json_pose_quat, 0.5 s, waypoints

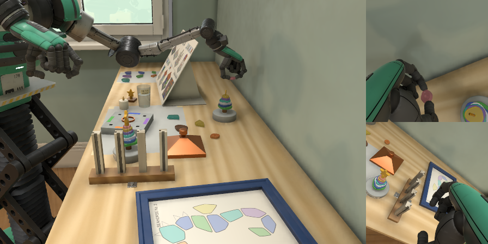R 367 -141 1072, -1 0 -100, 91 42 -1, 30, tips 16 16 107, 16 78 108, 6 44 74, -10 40 66, -22 39 59. L 608 502 936, -1 1 -100, -74 -67 0, 10, tips 17 -29 107, 18 -64 108, 6 -44 67, -10 -41 60, -21 -40 54. Base. Camera 915 -657 1268, -37 84 -40, 91 41 0
{"right": {"position": [0.367, -0.141, 1.072], "rotation": [0.003, -0.539, -0.843, 0.003], "gripper": 0.030, "thumb": [0.016, 0.016, 0.107], "index": [0.016, 0.078, 0.108], "middle": [0.006, 0.044, 0.074], "ring": [-0.010, 0.040, 0.066], "little": [-0.022, 0.039, 0.059]}, "left": {"position": [0.608, 0.502, 0.936], "rotation": [0.003, -0.915, 0.403, 0.005], "gripper": 0.010, "thumb": [0.017, -0.029, 0.107], "index": [0.018, -0.064, 0.108], "middle": [0.006, -0.044, 0.067], "ring": [-0.010, -0.041, 0.060], "little": [-0.021, -0.040, 0.054]}, "base": [0.000, 0.000, 0.000]}

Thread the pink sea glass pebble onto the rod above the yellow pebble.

{"right": {"thumb": [0.016, 0.015, 0.107], "middle": [0.006, 0.044, 0.073], "ring": [-0.010, 0.041, 0.066], "little": [-0.021, 0.039, 0.059]}, "left": {"position": [0.583, 0.445, 0.943], "rotation": [0.000, -0.899, 0.439, 0.004], "gripper": 0.000, "thumb": [0.017, -0.032, 0.105], "index": [0.018, -0.059, 0.106], "middle": [0.006, -0.044, 0.065], "ring": [-0.011, -0.043, 0.058], "little": [-0.021, -0.042, 0.053]}}
